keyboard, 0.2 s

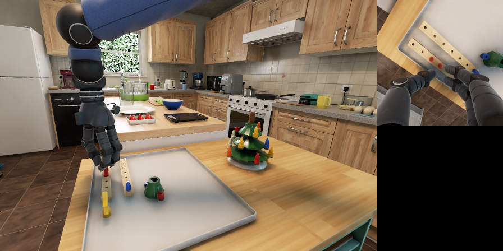R -250 245 475, 4 100 0, 87 -3 -49, 18, tips 0 -21 176, 15 20 178, -15 19 178. Base. Camera 318, 1 26 97, 100 -3 0

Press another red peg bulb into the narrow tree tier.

> f3 x1
